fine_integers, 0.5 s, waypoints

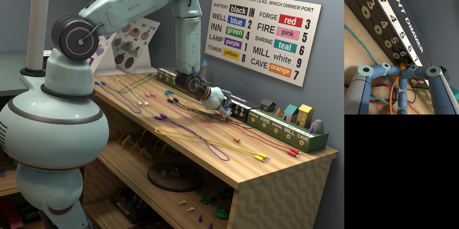R 618 -33 35, 87 2 -50, 28 -86 44, 6, tips 0 -14 133, 5 3 129, -10 9 133. Base. Camera -437 -1158 539, 54 77 -34, 84 -54 11
61750,-3314,3486,24269,6922,14158,631,0,-1370,13303,528,304,12884,-1032,898,13333,0,0,0

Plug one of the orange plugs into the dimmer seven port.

61793,-3281,3421,24261,6927,14172,1744,0,-1692,13276,1434,808,13286,-1451,795,13262,7,6,2
